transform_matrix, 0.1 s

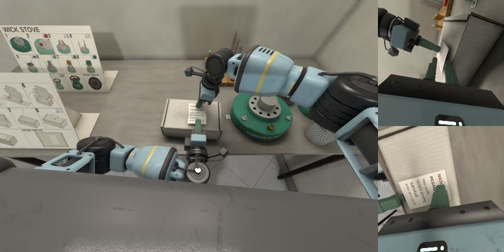R 575 -4 89, 0 26 -97, 100 0 0, 0. L 467 -5 94, 98 3 -20, -20 1 -98, 20. Base. Head 5 58. Camera 183 6 535, 53 4 -85, 8 -100 0
right matrix: 0.001 1.000 0.003 0.575 0.965 -0.002 0.261 -0.004 0.261 0.003 -0.965 0.089; gripper: 0.000
left matrix: 0.024 -0.198 0.980 0.467 -1.000 0.005 0.026 -0.005 -0.010 -0.980 -0.198 0.094; gripper: 0.020
base: 0.000 0.000 0.000
head: 0.084 1.009

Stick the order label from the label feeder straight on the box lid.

right matrix: 0.001 1.000 0.002 0.575 0.965 -0.002 0.261 -0.004 0.261 0.001 -0.965 0.087
left matrix: 0.025 -0.203 0.979 0.443 -1.000 0.006 0.027 -0.006 -0.012 -0.979 -0.203 0.098; gripper: 0.030
